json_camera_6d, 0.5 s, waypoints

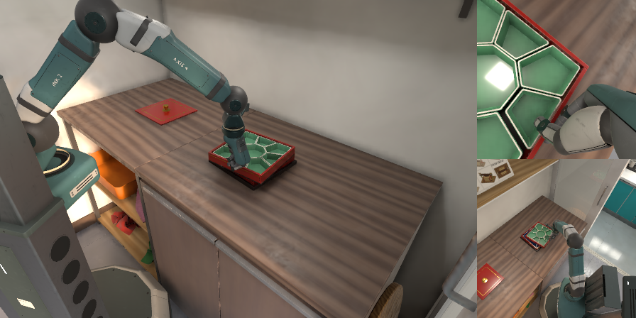R -31 18 972, -45 43 79, 57 81 -12, 0, tips 41 52 116, 20 46 122, 5 40 64. Base. Camera 640, 1 -83 -56
{"arm": {"position": [-0.031, 0.018, 0.972], "rotation": [0.690, -0.393, 0.608, 0.568, 0.814, -0.118], "gripper": 0.000, "thumb": [0.041, 0.052, 0.116], "index": [0.020, 0.046, 0.122], "middle": [0.005, 0.040, 0.064]}, "base": [0.000, 0.000, 0.000]}

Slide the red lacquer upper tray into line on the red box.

{"arm": {"position": [-0.021, 0.014, 0.979], "rotation": [0.678, -0.401, 0.617, 0.578, 0.808, -0.110], "gripper": 0.000, "thumb": [0.031, 0.060, 0.114], "index": [0.022, 0.049, 0.121], "middle": [0.006, 0.040, 0.064]}, "base": [0.000, 0.000, 0.000]}
